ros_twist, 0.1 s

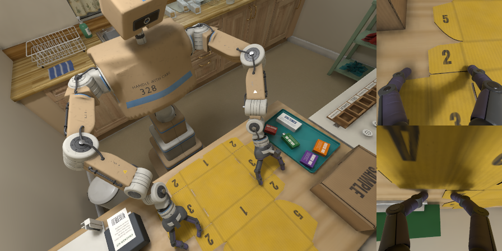R 651 -227 867, 68 10 -72, -7 100 7, 43, tips 0 -30 146, 0 30 147. L 649 191 868, 68 -10 -73, -7 -99 7, 110, tips 0 64 146, 0 -63 146. Base. Camera 717 -183 1609, -55 25 -80, 54 83 -12

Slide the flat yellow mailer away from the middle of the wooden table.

right_twist: {linear: {x: -0.065, y: 0.006, z: -0.001}, angular: {x: 0.00, y: 0.00, z: 0.00}}
right_gripper: {position: 0.044}
right_thumb: {thumb_x: 0.000, thumb_y: 0.000, thumb_z: 0.000}
right_index: {index_x: 0.000, index_y: 0.000, index_z: 0.000}
left_twist: {linear: {x: -0.061, y: -0.001, z: -0.003}, angular: {x: 0.00, y: 0.00, z: 0.00}}
left_gripper: {position: 0.110}
left_thumb: {thumb_x: 0.000, thumb_y: 0.000, thumb_z: 0.000}
left_index: {index_x: 0.000, index_y: 0.000, index_z: 0.000}
cmd_vel: {linear: {x: 0.000, y: 0.000}, angular: {z: 0.00}}
